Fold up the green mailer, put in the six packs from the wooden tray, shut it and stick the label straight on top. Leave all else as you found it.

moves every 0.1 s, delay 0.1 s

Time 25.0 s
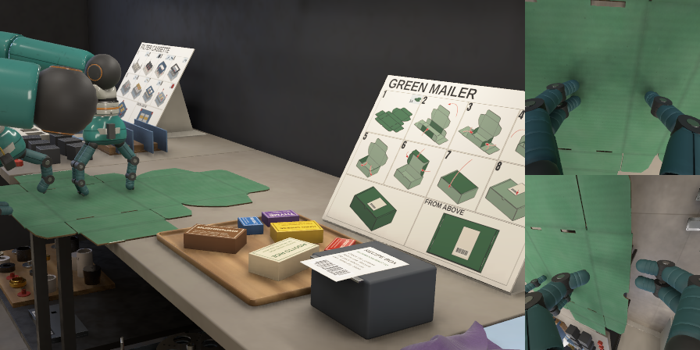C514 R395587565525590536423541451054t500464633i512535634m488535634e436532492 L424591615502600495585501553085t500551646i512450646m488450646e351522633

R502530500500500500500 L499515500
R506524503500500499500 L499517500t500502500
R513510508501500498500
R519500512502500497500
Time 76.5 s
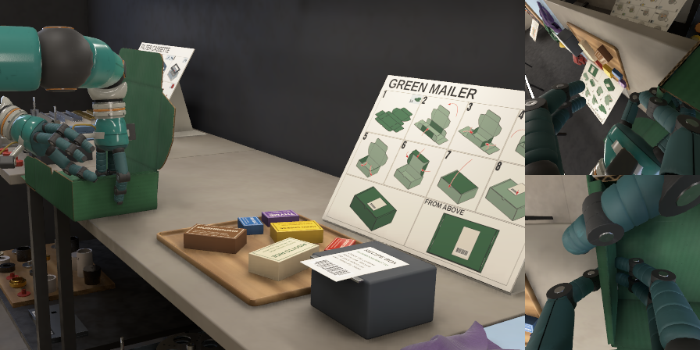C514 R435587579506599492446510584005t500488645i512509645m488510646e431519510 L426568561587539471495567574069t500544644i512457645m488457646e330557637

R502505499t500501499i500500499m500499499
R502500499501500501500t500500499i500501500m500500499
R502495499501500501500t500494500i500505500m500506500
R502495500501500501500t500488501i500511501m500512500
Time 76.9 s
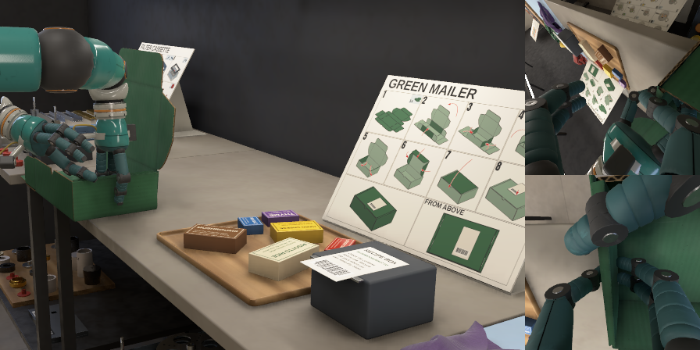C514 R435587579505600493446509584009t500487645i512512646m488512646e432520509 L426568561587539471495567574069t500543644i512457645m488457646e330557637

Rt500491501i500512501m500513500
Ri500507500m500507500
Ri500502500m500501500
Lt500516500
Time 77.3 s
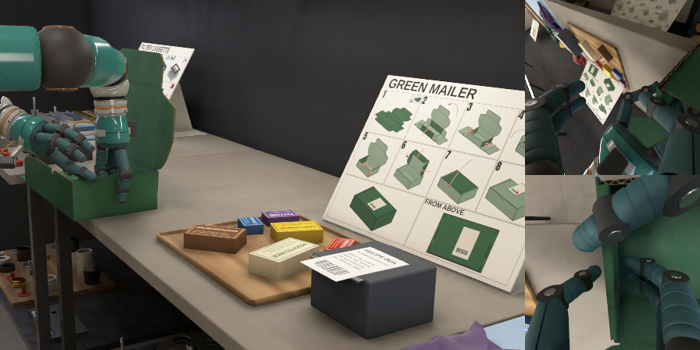C514 R435586579504600494446508584030t500477645i512524647m488524646e432519508 L426568561587539471495567574069t500543644i512457645m488457646e330557637

hold
R502502501
R502503500
Lt500517499
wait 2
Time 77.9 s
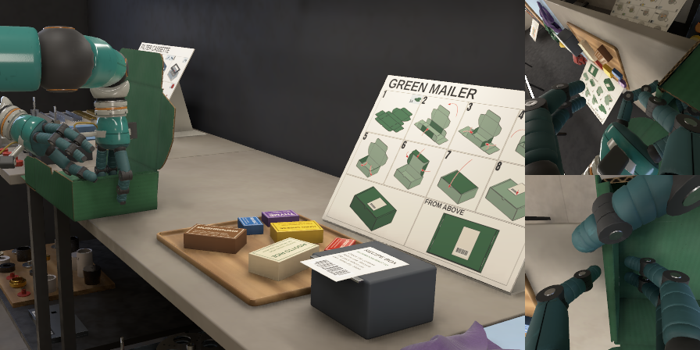C514 R435586579504600494446508584030t500476645i512523646m488523646e432519508 L426568561587539471495567574069t500543645i512457645m488457646e330557637

R503498501501501501500t500498500i500502500m500502500
R504493502504499502500t500495500i500504500m500505500 Lt500517498
R506481502514492504500t500495500i500505500
R508470501524486506500t500496500m500504500
R511469497528483506500t500496500i500505500m500504500
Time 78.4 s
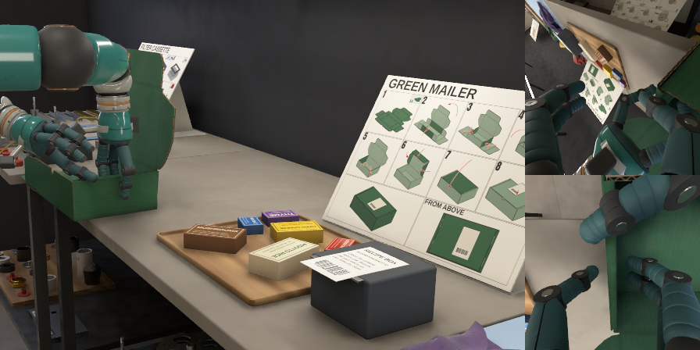C514 R436582579502600504442498581037t500472646i512526646m488527646e434518503 L426568561587539471495567574069t500543644i512457645m488457646e330557637

R514475494528482506500t500496500m500504500
R520484489528481506500t500495500i500505500m500505500e505515445
R525492486528481506500
R526498489528482505500t500495500i500505500m500505500
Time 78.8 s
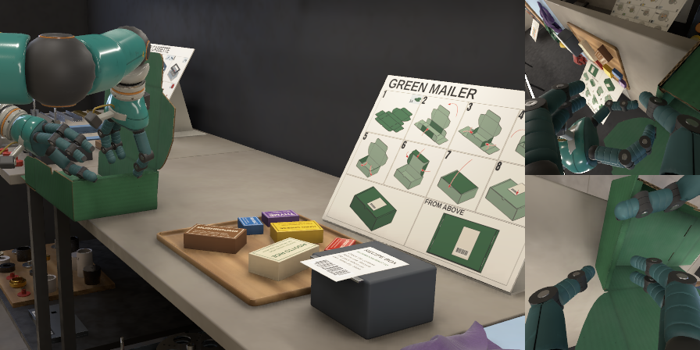C514 R442570577487589543425463554047t500468646i512531646m488531646e438522478 L426568561587539471495567574069t500544644i512457645m488457646e330557637

R525504495529482505500
R523512505528483505500t500496500i500504500m500504500
R520518514527483505500t500497500i500503500m500503500 Lt500517499
R512518520522486504500
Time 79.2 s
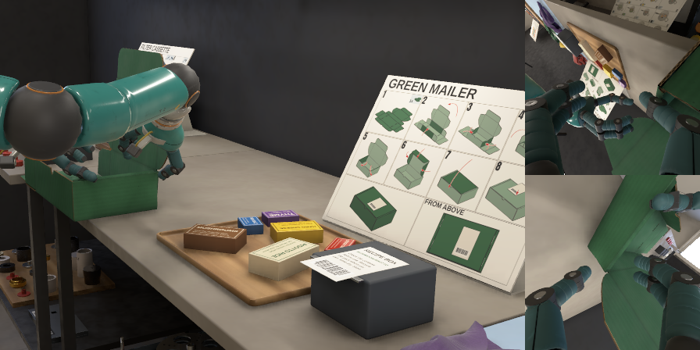C514 R452570575466563570419442512056t500463646i512536646m488536646e436538469 L426568561587539471495567575069t500544644i512457645m488457646e330557637

R504515522515490502500
R496510522508495501500
R490506522
R488506521
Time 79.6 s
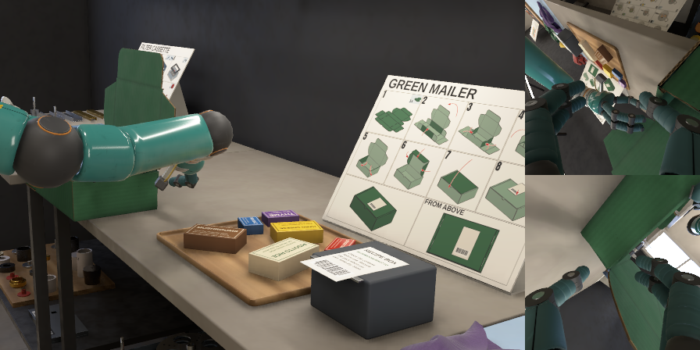C514 R454575584451542576422439484059t500461645i512538646m488537646e432548484 L426568561587539471495567574069t500544644i512457645m488457646e330557637

R488505520500500499500e499501509
R491504512
R495502502 Lt500518499
R496501497
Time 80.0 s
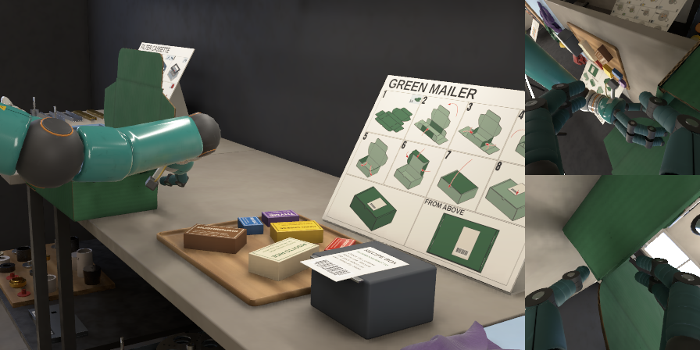C514 R448577592452542577422440484059t500461645i512538646m488538646e432549488 L426568561587539471495567574069t500543644i512457645m488457646e330557637

R496501497
R496501498
R496501498 Lt500517498
hold
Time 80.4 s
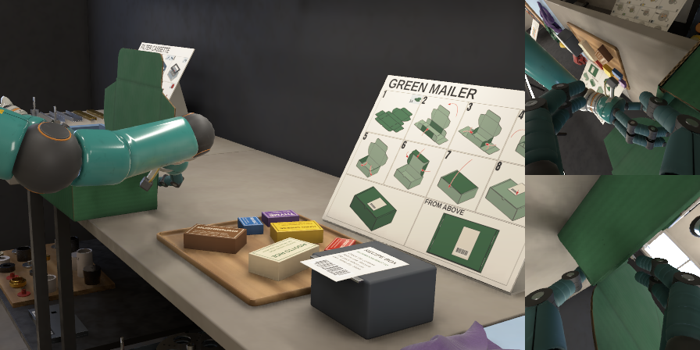C514 R446577591452543577422440484061t500460646i512538646m488538646e432550484 L426568561587539471495567574070t500544644i512457645m488457646e330557637

R499502499t500502500
Rt500503500
hold
hold
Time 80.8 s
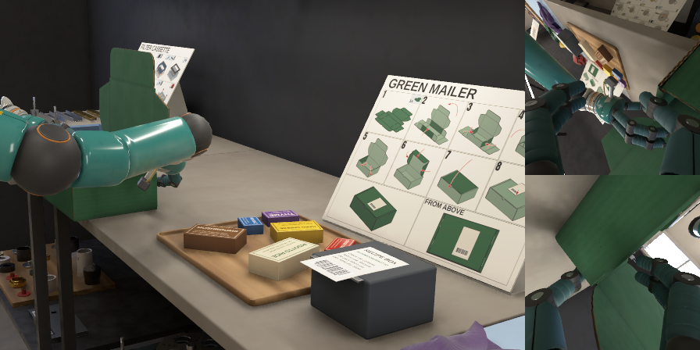C514 R446577590452542577422440484061t500459646i512538646m488538646e432551483 L426568561587539471495567574069t500544644i512457645m488457646e330557637

Rt500504499 L500517503t500518499
L499519503
L499521503
Rt500504500 L499522503
hold
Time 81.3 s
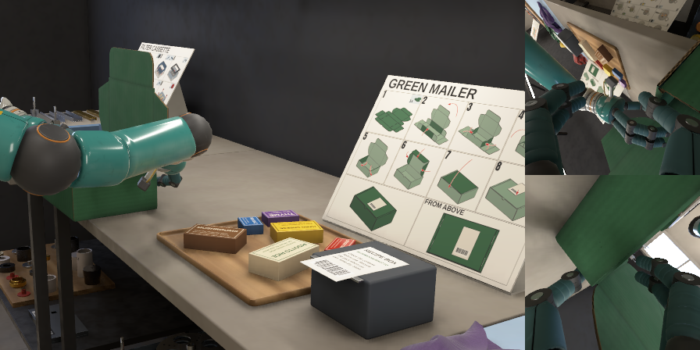C514 R446577590452542577421440484061t500460645i512538646m488538646e432550483 L426568561588538471496566575068t500542644i512457645m488457646e330558637

L500522503t500520499
Rt500504500 Lt500521499
hold
L500521502t500523498
R502502502 L500520502
R505502503t500504500 L500518502t500524498
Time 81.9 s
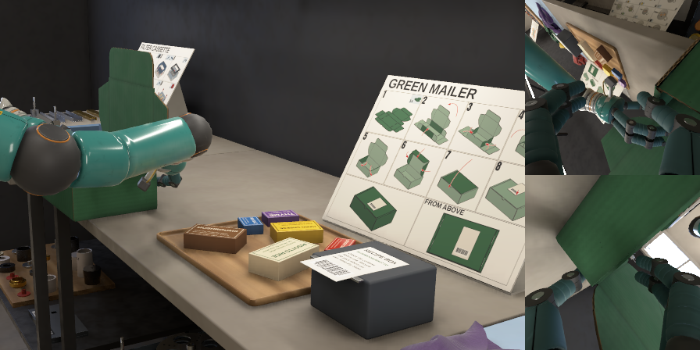C514 R446577590452542577421440484060t500460645i512538646m488538646e432551483 L426569562588539471496566575067t500541644i512457645m488457646e330558637

R506501505 L499516502t500524498
R508500504 L499515502t500524498
R513498492t500498500 L499514503t500524498
R518496479 L499513503t500523497
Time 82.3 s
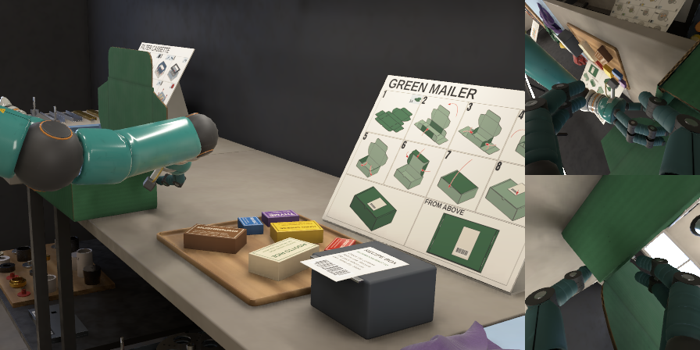C514 R448577591452542577422440484056t500464646i512538646m488538646e432550486 L426568561587539471496566575069t500544644i512457645m488457646e330558637

R517495473497502500500 L499513503
R513493475493504499500t500501500i500498500m500498500e507486475
R503490480484509497500t500504500
R494487485476515495500t500502500i500498500 Lt500518498
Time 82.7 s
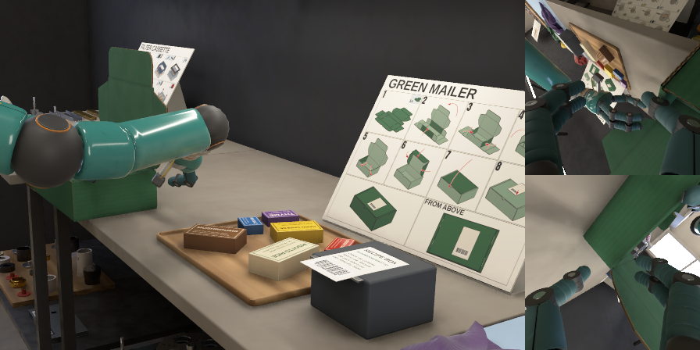C514 R454574581454547576421440490058t500462645i512538646m488537646e434546478 L426568561587538470496567574072t500547644i512457645m488457646e330558637

R488487488472517494500t500504499i500497500m500497500
R487487490472518494500t500501500 Lt500517498
R487492496472518495500t500503500
R486497503471518495500t500501500i500498500m500498500 Lt500516498
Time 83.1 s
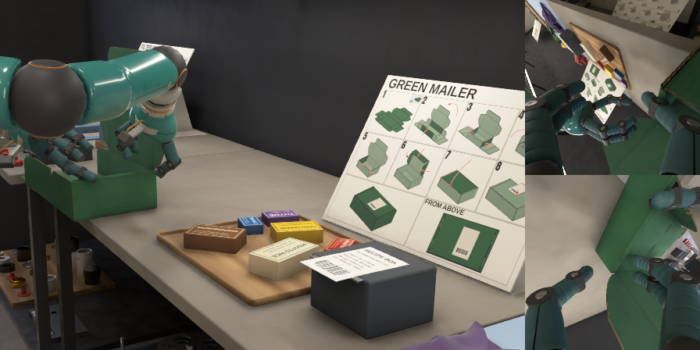C514 R450569574477577560419451531051t500466645i512535646m488535646e438528469 L426568561587538470496567574072t500547644i512457645m488457646e330558637

R484502510471518495500t500503500i500497500m500497500 Lt500515498
R483504514471518494500t500501500m500498500
R483506515471519494500t500503500e489478564 Lt500515499
R484507515472518493500t500507498i500495499m500495499e482483566 Lt500515499
